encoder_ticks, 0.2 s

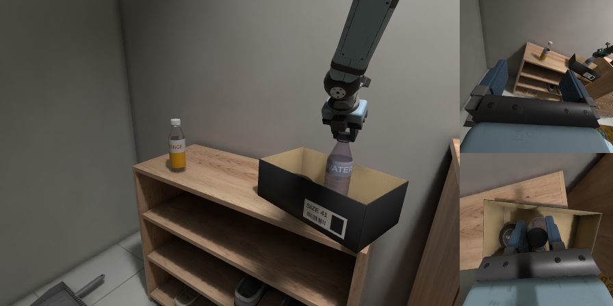R joints 9 113 -65 94 53 -20 -85, 312 -904 222, 30 -51 -80, -86 -50 0, 33. L joints 49 45 -67 119 21 -14 -128, 560 65 345, 54 -84 -7, -82 -54 18, 94. Torso joints 313. Camera -219 -356 408, 88 -35 -34, -37 -93 1
2156,3332,1314,3112,2651,1823,1077,33,2609,2559,1287,3398,2287,1892,587,94,313

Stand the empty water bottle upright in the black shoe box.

2164,3317,1306,3107,2628,1818,1092,32,2609,2559,1287,3398,2286,1892,587,94,313
